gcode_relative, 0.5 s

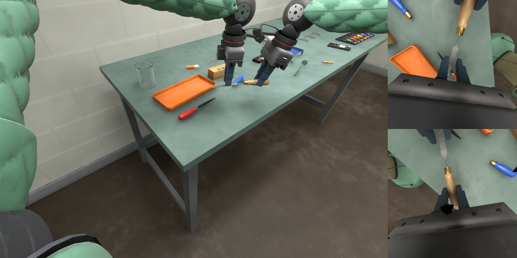R 745 -25 955, -11 28 -95, 94 34 0, 20. L 708 79 959, 0 0 -100, -94 -33 0, 18. Camera 141 25 1271, 68 21 -70, 30 -95 0

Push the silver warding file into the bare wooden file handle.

T1 G91 G1 X-0.9 Y0.9 Z0.6 A0.0 B0.0 C0.0 S0.0
T2 G91 G1 X-11.3 Y34.3 Z-18.1 A-16.9 B-5.9 C0.4 S17.9
